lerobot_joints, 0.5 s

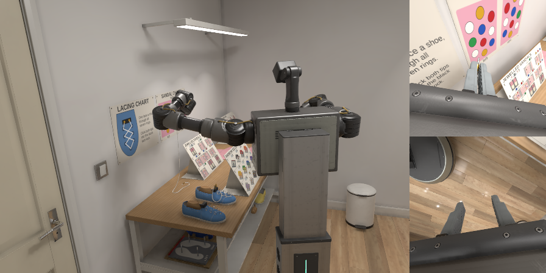R joints 97 5 -112 89 -68 7 68, 523 -53 182, 0 0 -100, 96 28 1, 50. L joints 124 73 -104 106 -62 -45 -67, 617 596 533, 83 46 -31, 35 -87 -36, 4. Torso joints 845. Base. Camera -1276 355 852, 97 4 -25, 2 -100 -7
{"right_j1.pos": 97.3, "right_j2.pos": 5.0, "right_j3.pos": -112.0, "right_j4.pos": 89.2, "right_j5.pos": -68.4, "right_j6.pos": 7.4, "right_j7.pos": 67.9, "right_grip.pos": 45, "left_j1.pos": 124.1, "left_j2.pos": 72.9, "left_j3.pos": -103.8, "left_j4.pos": 105.8, "left_j5.pos": -61.8, "left_j6.pos": -45.3, "left_j7.pos": -67.5, "left_grip.pos": 4, "t1.pos": 845.1, "forward.pos": 0.0, "left.pos": 0.0, "turn_left.pos": 0.0}

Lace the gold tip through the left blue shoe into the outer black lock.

{"right_j1.pos": 97.3, "right_j2.pos": 5.0, "right_j3.pos": -112.1, "right_j4.pos": 89.3, "right_j5.pos": -68.3, "right_j6.pos": 7.2, "right_j7.pos": 67.9, "right_grip.pos": 45, "left_j1.pos": 134.5, "left_j2.pos": 67.9, "left_j3.pos": -98.7, "left_j4.pos": 105.0, "left_j5.pos": -66.9, "left_j6.pos": -46.0, "left_j7.pos": -78.3, "left_grip.pos": 0, "t1.pos": 846.0, "forward.pos": -0.1, "left.pos": 0.0, "turn_left.pos": 0.0}
